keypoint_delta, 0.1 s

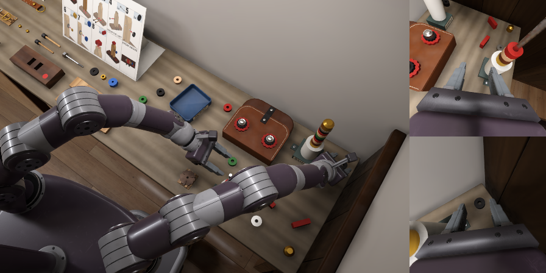R 405 1046 356, 62 69 39, 53 0 -85, 53. L 15 980 340, 66 69 -29, -41 0 -91, 53. Base. Camera 1104, -4 91 41, 100 4 0

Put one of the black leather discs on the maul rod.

R511500507507499497503499495 L512537524508500509499499513 B500500500
